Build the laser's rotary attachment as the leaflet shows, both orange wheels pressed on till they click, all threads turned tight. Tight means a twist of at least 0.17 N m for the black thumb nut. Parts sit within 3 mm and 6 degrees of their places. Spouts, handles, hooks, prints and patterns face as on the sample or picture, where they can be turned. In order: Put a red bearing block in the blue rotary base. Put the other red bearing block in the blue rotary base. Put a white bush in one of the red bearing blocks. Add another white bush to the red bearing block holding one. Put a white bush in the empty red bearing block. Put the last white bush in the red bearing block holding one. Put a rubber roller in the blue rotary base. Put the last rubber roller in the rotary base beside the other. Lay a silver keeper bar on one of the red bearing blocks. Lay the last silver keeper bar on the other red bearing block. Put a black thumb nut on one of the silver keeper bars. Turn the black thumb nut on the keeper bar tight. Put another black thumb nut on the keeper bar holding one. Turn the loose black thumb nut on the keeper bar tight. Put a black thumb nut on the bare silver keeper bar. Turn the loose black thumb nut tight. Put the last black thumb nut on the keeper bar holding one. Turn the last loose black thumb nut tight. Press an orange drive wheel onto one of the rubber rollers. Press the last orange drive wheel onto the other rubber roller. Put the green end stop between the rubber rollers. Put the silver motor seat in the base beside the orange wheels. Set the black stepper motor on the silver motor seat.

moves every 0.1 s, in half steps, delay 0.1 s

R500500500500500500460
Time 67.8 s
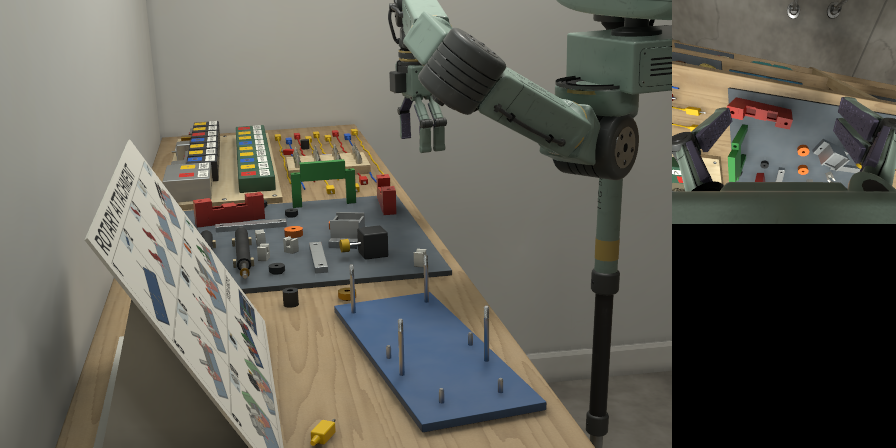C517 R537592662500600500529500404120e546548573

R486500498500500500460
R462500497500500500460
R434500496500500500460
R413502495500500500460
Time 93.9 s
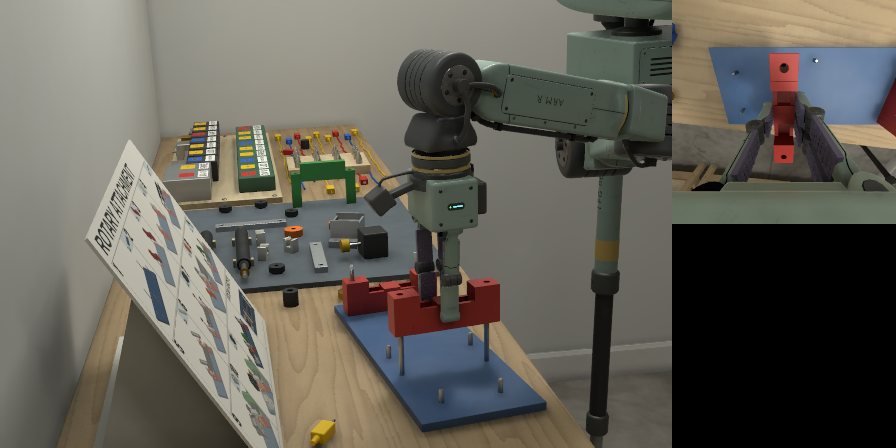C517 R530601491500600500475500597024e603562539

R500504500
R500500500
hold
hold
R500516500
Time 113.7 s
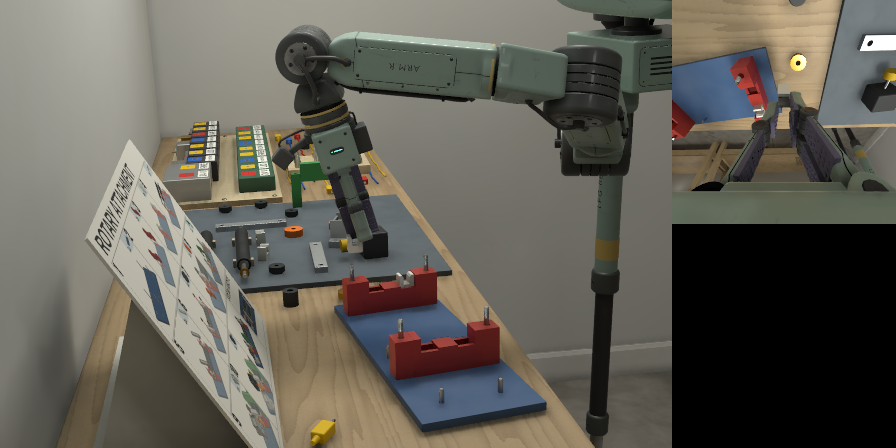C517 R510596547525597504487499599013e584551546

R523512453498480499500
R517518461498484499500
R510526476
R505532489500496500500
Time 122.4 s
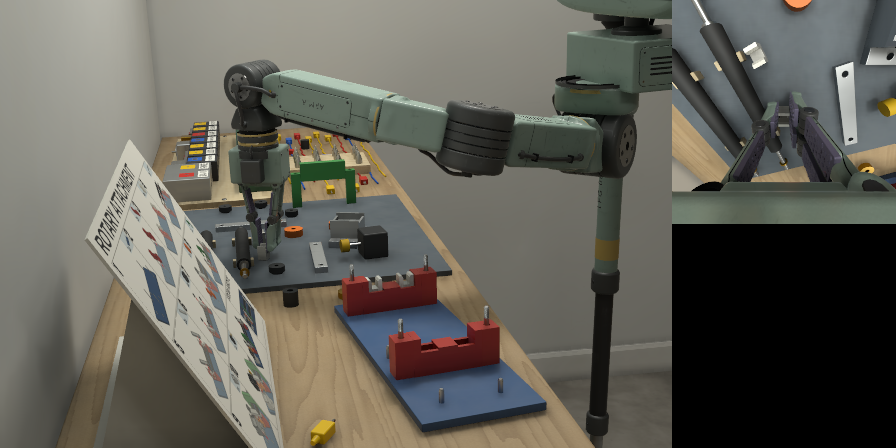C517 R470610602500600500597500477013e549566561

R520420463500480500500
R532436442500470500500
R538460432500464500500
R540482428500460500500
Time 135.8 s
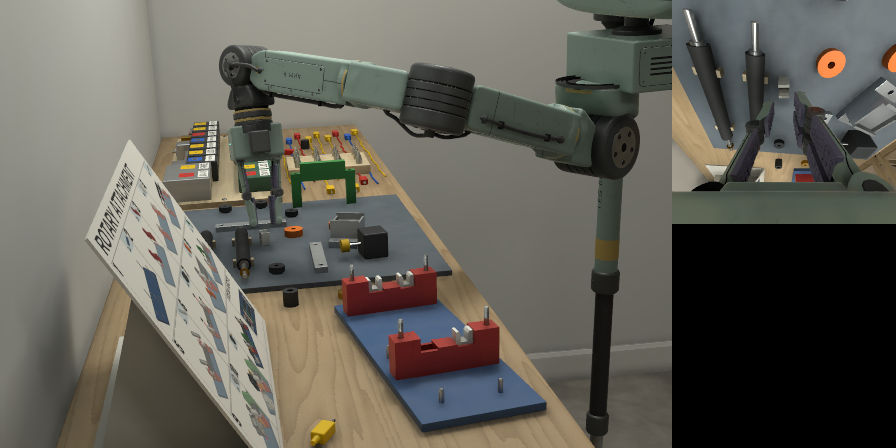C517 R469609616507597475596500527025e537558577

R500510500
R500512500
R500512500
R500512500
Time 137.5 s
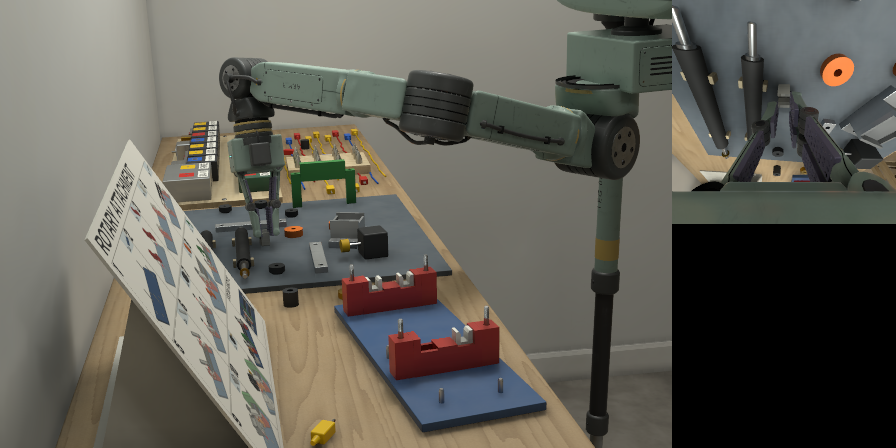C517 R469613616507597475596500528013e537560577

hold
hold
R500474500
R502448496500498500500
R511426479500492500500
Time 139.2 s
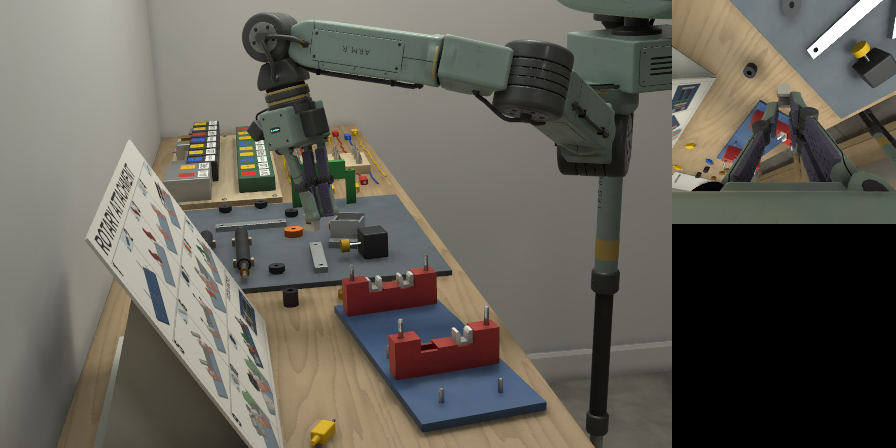C517 R495592560521597486557500582013e570550553

R546494400498466499500
R545494402498464499500
R548494399500464500500
R547496401500466500500
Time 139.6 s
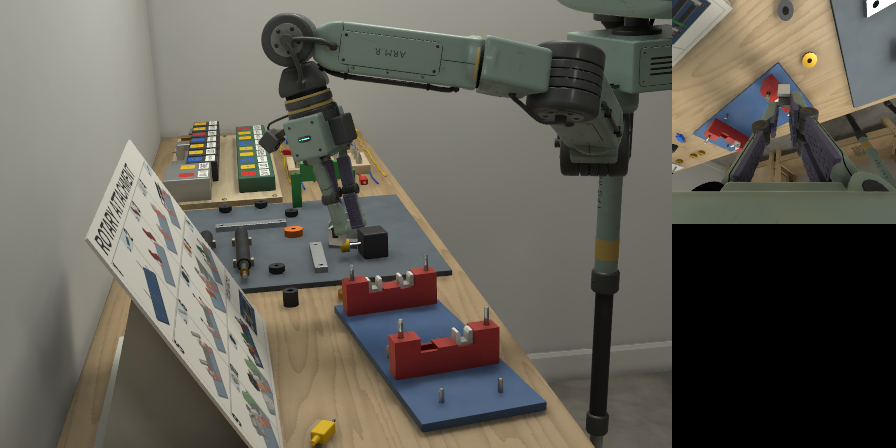C517 R505591539524597492534500594013e579550549

R546494400498466499500
R546494400498464499500
R546496400498464499500
R546498398500464500500e503500499
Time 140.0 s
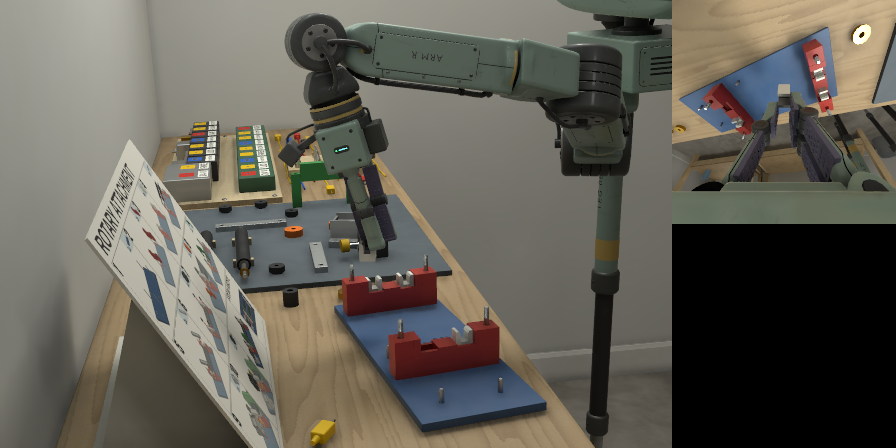C517 R515589518525597498508500600013e582551547

R545500402498466499500e493500501
R542506409498468499500e486506503
R537514420498472499500e480514502
R528522436498478499500
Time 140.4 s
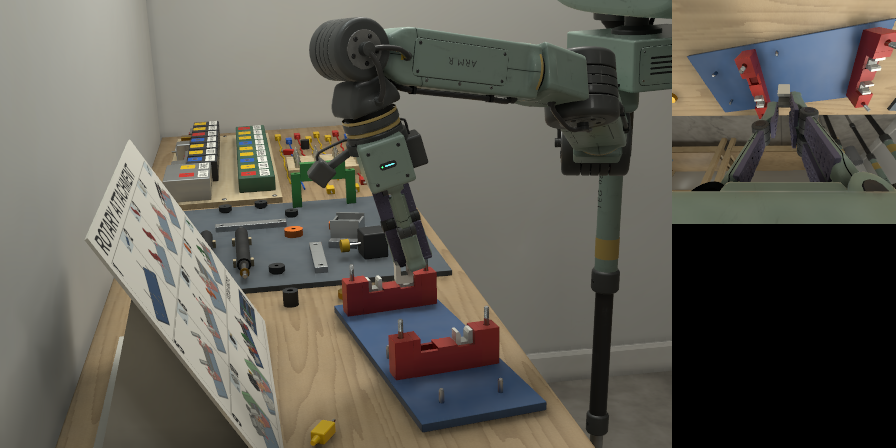C517 R524591499525597505484499599013e580553547

R518524453498486499500
R512532468498490499500
R508538477497492501500
R506544487
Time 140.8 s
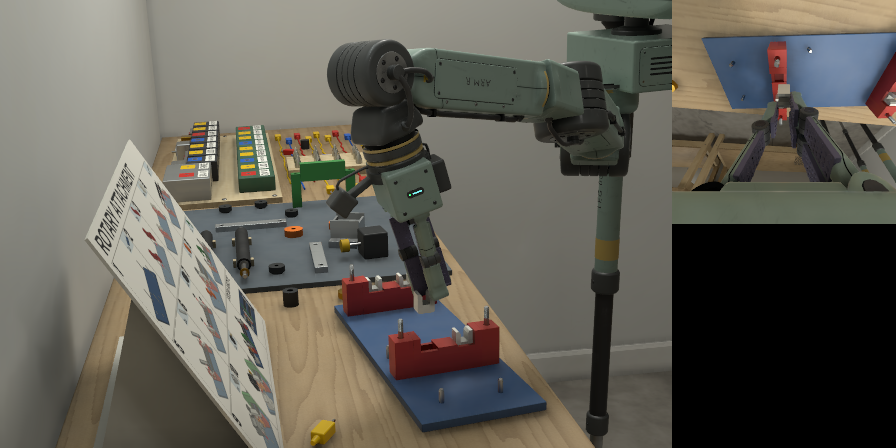C517 R527597491525597506475500597013e577557546

R502540496
R500526500
hold
hold
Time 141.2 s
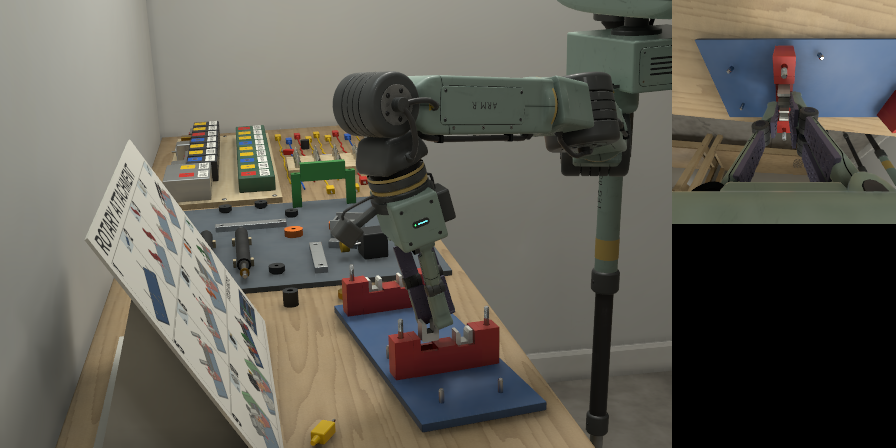C517 R528603490525597506475500597013e580559545

hold
R497500501
R496504500
R494508499
R496510498
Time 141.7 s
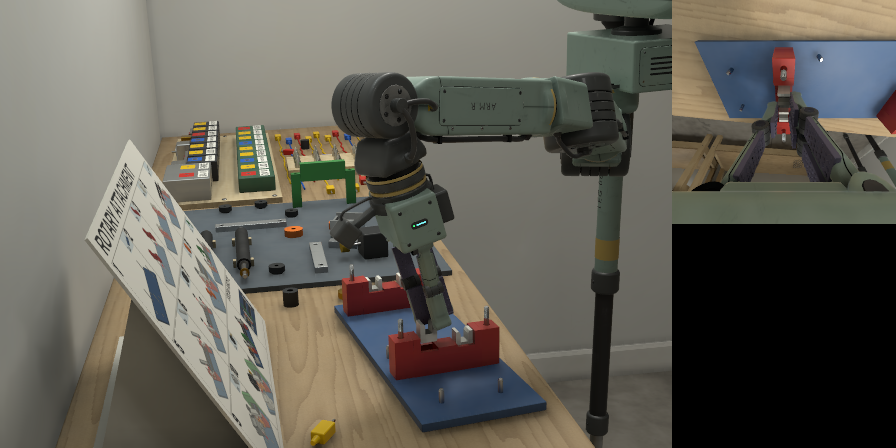C517 R527603490525597506475500597013e579560545

R500510500500498500500
R500512500
R500512500
R500512500
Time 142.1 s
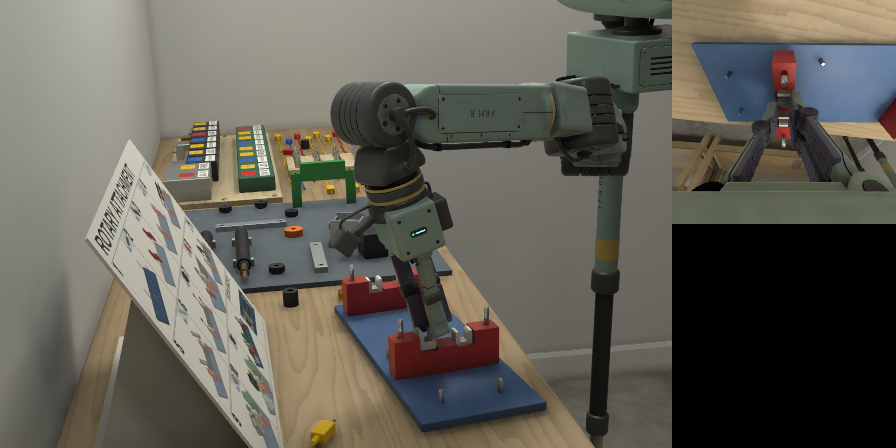C517 R527606490524597506474500597013e580560544

R500508500
R500504500
hold
hold
R500500500500500500510
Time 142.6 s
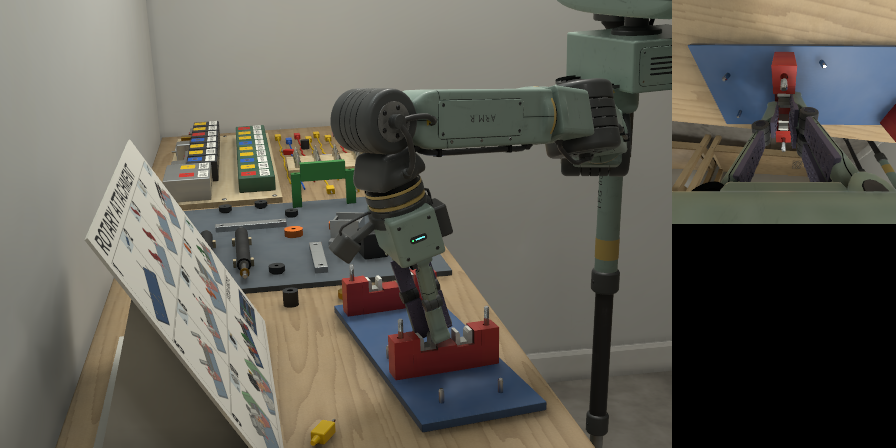C517 R527607490525597506474500597013e580561544

R500500500500500500508
hold
hold
R500496500
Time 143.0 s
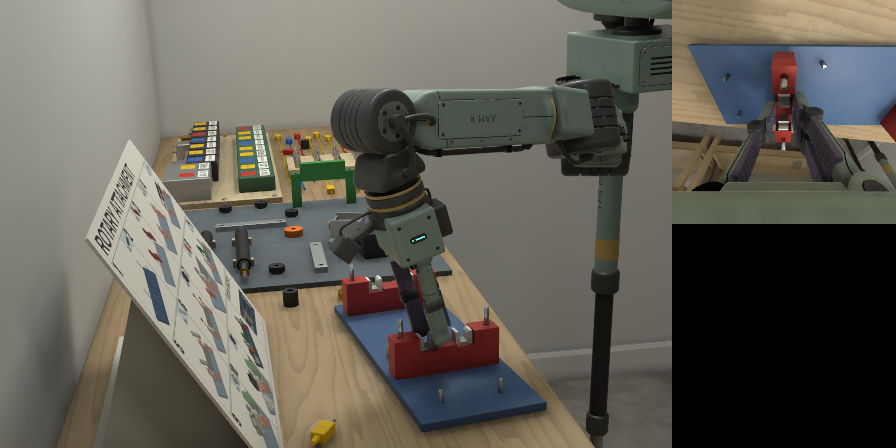C517 R527607490525597506474500597021e580561544

R499476502
R494452508500498500500
R479442539499488502500
R462448568498476504517
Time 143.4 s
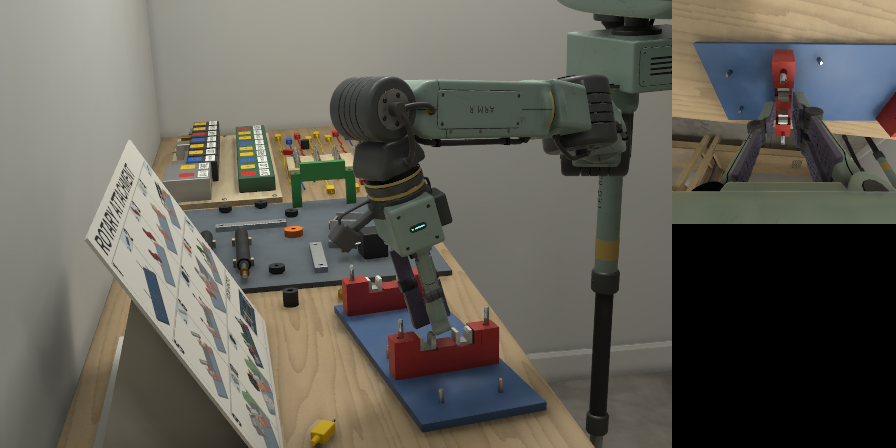C517 R526600492524597507473500596021e578557546

R450466590498468504500
R445482596498464506500
R442492599498464506500
R442496599499464506500
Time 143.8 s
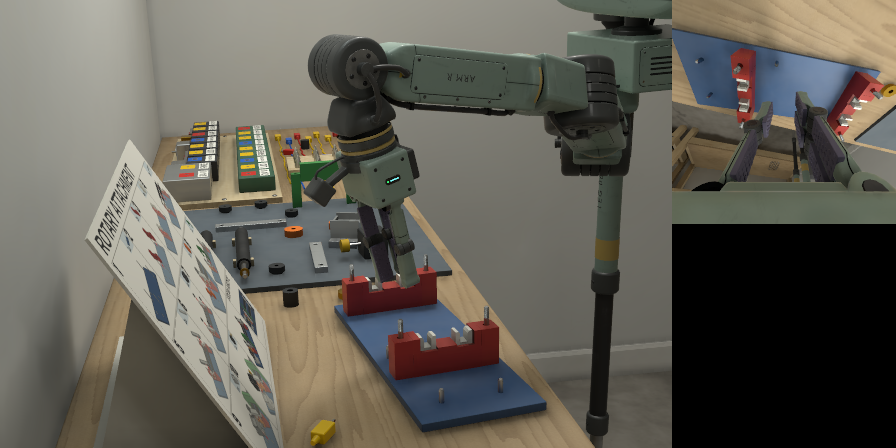C517 R515594510519598509452501588036e582553547

R441498601499464506500
R440500603498462506500
R444500600496462505500
R444500600496464505500
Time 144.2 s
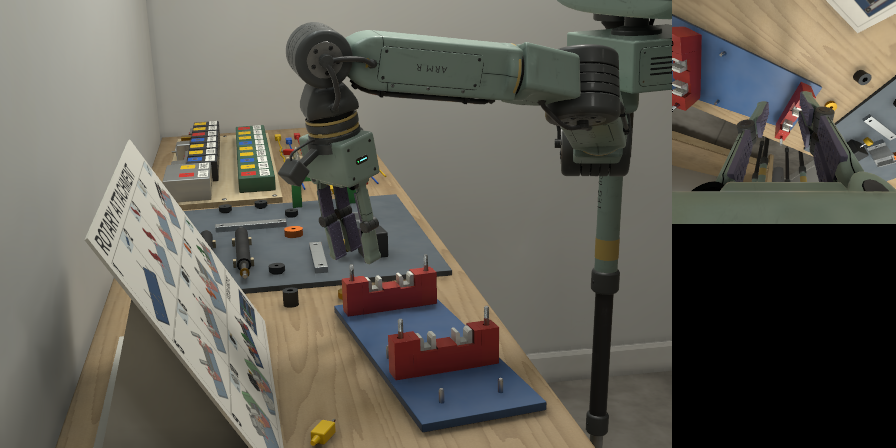C517 R503594531513599511431501572038e581550548

R441500601498464506500
R442500599498464506500
R442500599496464505500e468498514
R443500597494466504500e461504516
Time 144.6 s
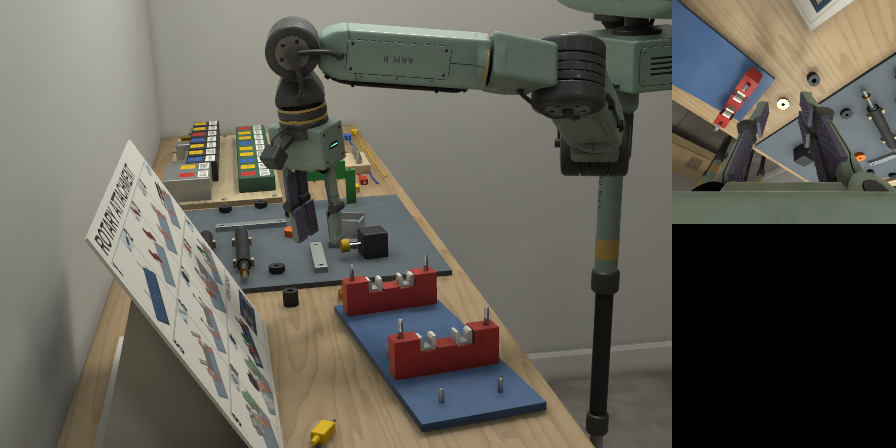C517 R491594552507599510415501552038e575547552

R443500597494464504500e452514516
R443498597494464504500e448508523
R444500600497464503500e447500532
R444500598495464502500e439506535
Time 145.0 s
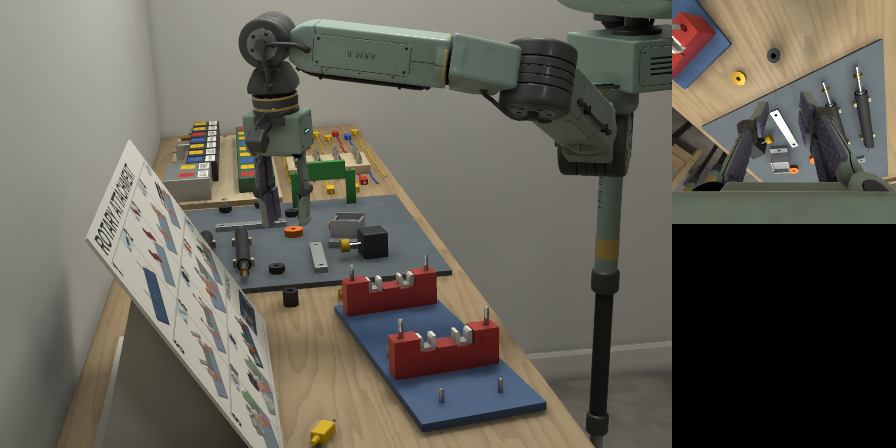C517 R479593572502600506404500528038e564548557

R445504596495464502500e435510539
R443510597495464502500
R450520585495468502500
R457526573495474502500
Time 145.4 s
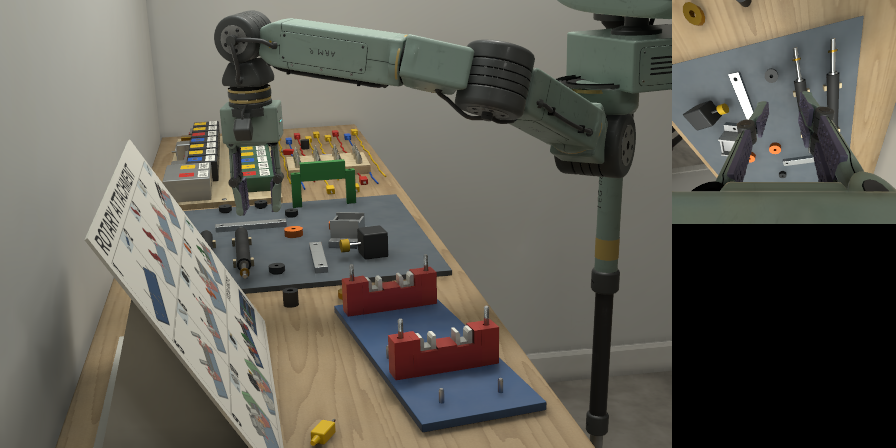C517 R467595592501600503400500503038e551549566

R467536556496480500500
R475544542497484501500
R484548526499490502500
R492546514500496500500
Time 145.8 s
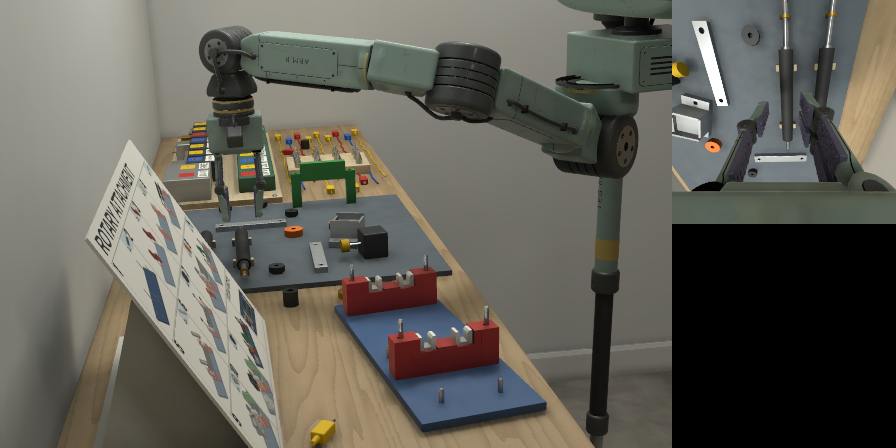C517 R461603603500600500401500489038e545552572

R498528506
hold
R501500498
hold
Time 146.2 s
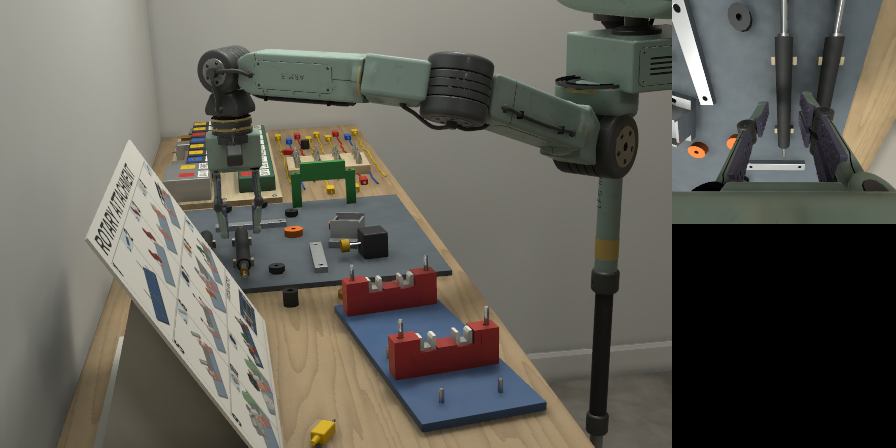C517 R461608605500600500401500488038e544554571

hold
hold
R500512500
R500526500
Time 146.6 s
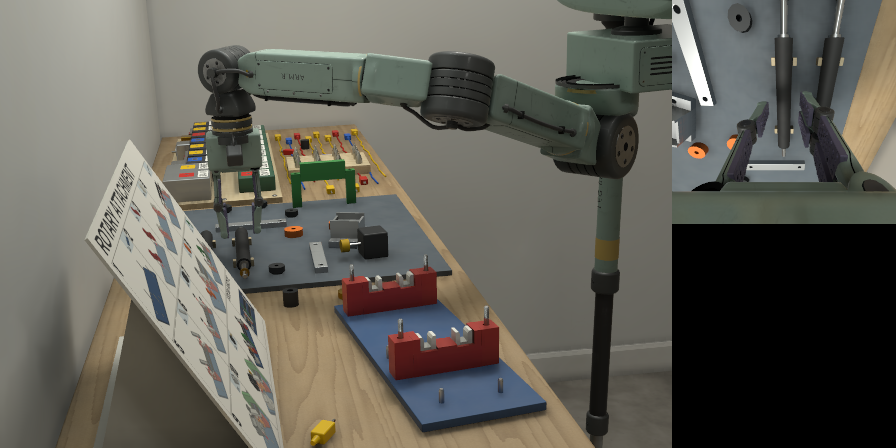C517 R461608604500600500401500488038e544554571

R500532500500498500500
R500530500
R500526500
R500522500
